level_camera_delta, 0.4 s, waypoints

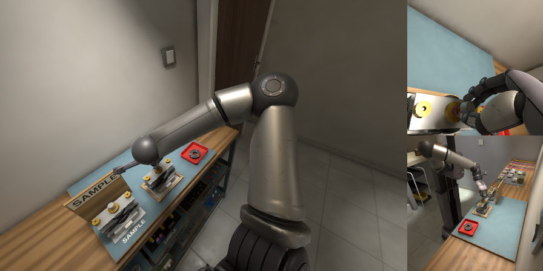R -173 438 328, 0 100 0, -28 0 96, 10, tips 13 29 104, 20 51 105, 6 52 105, -8 36 47. Base. Camera 584, 0 67 74, 100 0 0

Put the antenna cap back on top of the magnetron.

R501508500499501501490t501508498i498496499m500496498r500500500 B499500500
